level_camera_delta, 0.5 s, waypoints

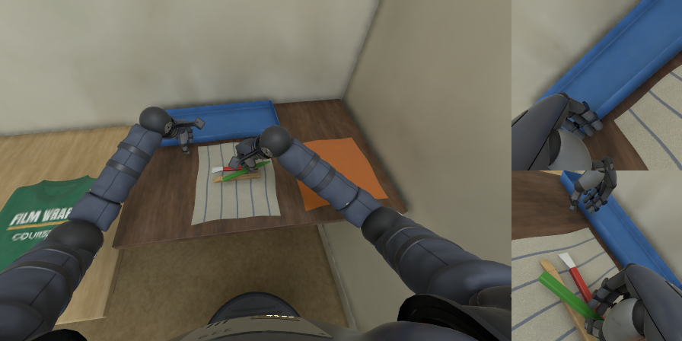R -28 540 415, 0 100 -1, -58 1 82, 9, tips 14 34 124, 21 59 125, 4 58 126, -12 54 121, -28 56 110. L -240 543 515, 0 100 -1, 4 -1 -100, 38, tips 15 -20 124, 21 -73 125, 4 -74 125, -13 -74 121, -28 -75 110. Base. Head -5 53. Camera 605, 0 80 60, 100 0 0

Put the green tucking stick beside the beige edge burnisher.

R466513501500536500491t499513496i500493498m500496498r500499500l500501500 L500500500500500500501t500500500i500500500m500500500r500500500l500500500 B500500501
